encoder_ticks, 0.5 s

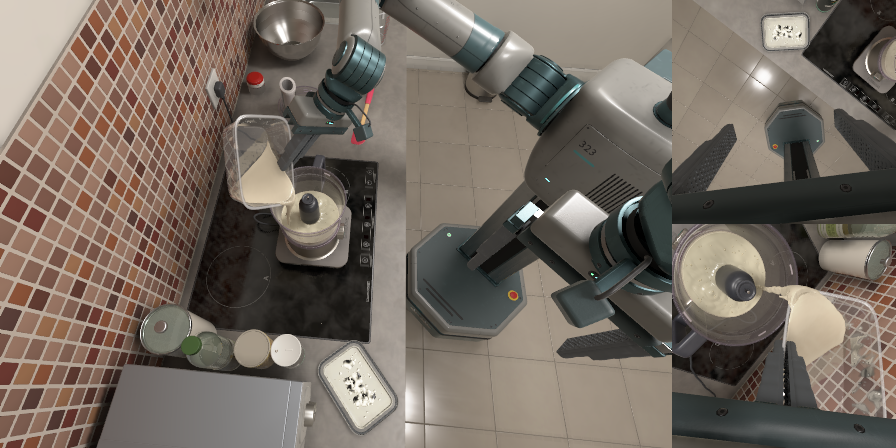R joints 133 65 -115 116 -101 84 -33, 617 -449 341, 52 -22 -83, 83 -10 55, 3. L joints 146 5 -124 65 -30 96 -134, 576 20 530, 0 0 -100, 0 -100 0, 128. Torso joints 766. Camera 814 -61 946, -28 -32 -91, -77 64 2
3557,2791,742,3366,896,3006,1678,3,3707,2102,633,2789,1702,3142,521,128,766

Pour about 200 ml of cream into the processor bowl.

3565,2767,710,3420,817,3032,1727,0,3707,2103,633,2791,1702,3141,521,128,767
